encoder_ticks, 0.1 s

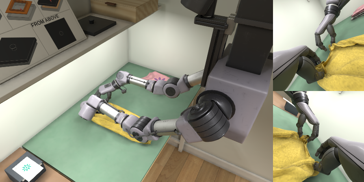R joints 45 -10 48 33 -52 -52, 718 -48 30, 22 22 -95, 67 67 31, 21, tips 15 28 124, 22 64 125, 5 64 125, -12 65 122, -32 65 109. L joints 42 -9 52 33 -55 -51, 710 61 28, 22 -22 -95, -67 68 -31, 22, tips 15 -29 124, 22 -65 125, 5 -66 125, -12 -65 121, -32 -66 109. Torso joints 493. Base. Camera -15 746 938, 41 -68 -61, -85 -52 1
2558,1935,2592,2425,1455,1462,21,15,28,124,22,64,125,5,64,125,-12,65,122,-32,65,109,2530,1947,2644,2427,1425,1462,22,15,-29,124,22,-65,125,5,-66,125,-12,-65,121,-32,-66,109,493,0,0,2048

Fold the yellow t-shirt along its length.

2555,1936,2600,2430,1454,1461,25,15,27,124,22,67,125,5,66,125,-12,67,121,-33,68,109,2525,1949,2656,2434,1423,1460,27,15,-27,124,22,-67,125,5,-67,125,-12,-67,121,-32,-68,109,493,0,0,2048
